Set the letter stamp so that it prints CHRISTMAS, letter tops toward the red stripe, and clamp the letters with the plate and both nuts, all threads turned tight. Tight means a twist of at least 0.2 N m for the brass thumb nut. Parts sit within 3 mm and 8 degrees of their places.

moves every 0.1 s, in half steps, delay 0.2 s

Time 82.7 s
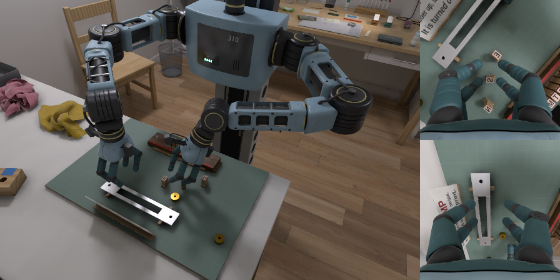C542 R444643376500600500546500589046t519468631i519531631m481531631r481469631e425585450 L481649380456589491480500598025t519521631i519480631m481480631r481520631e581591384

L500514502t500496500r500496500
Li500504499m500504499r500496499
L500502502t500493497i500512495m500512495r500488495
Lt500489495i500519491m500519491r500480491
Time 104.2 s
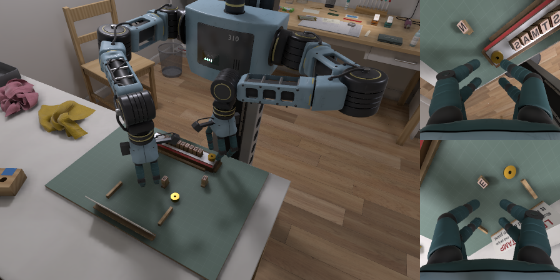C542 R461643375500600500530500405032t519476631i519524631m481524631r481476631e432583445 L511644401499600499451500587032t519524631i519476631m481476631r481524631e586579386

R568520467 L526498459500380498500
R566538467 L522500469500402500500
R553552475498500500500 L515500479500430500500
R531552488 L507500488500460500500
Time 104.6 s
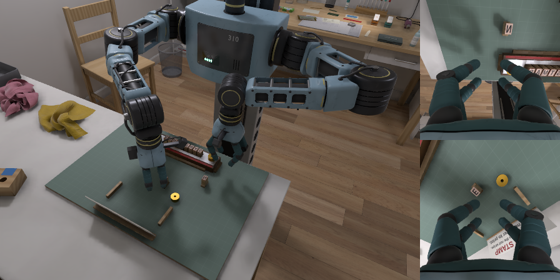C542 R468645371500600501530501405032t519476631i519524631m481524631r481476631e439585442 L515643394500600500407500536032t519524631i519476631m481476631r481524631e591579387

R514540497 L502498496
R502524502
hold
hold
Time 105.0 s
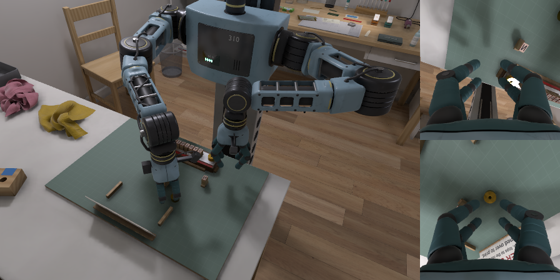C542 R475653368500600501530501405032t519476631i519524631m481524631r481476631e448589439 L517643391499600500400499506032t519524631i519476631m481476631r481524631e593580388

R500500502
hold
hold
hold
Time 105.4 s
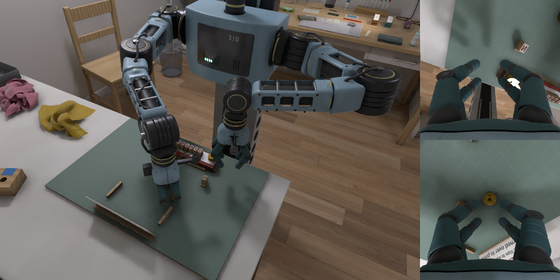C542 R475654368500600500530500405032t519476631i519524631m481524631r481476631e448590439 L518643391500600500400500505032t519524631i519476631m481476631r481524631e593580388

R500508504
R502518506t500501500i500498500m500499500r500501500
R502524506t500505499i500493498m500493498r500507498
R500524504t500505500i500495500m500495500r500505500
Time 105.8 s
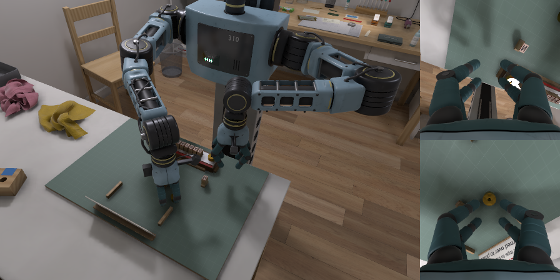C542 R475655368500600500530500405032t519476631i519524631m481524631r481476631e448590439 L517643391500600500400500505032t519524631i519476631m481476631r481524631e593580388

R500518504t500505500i500495500m500495500r500505500
R500512504t500504501i500497501m500497501r500503501
Rt500505499i500493498m500493498r500506498
Rt500513494i500479490m500480491r500520491
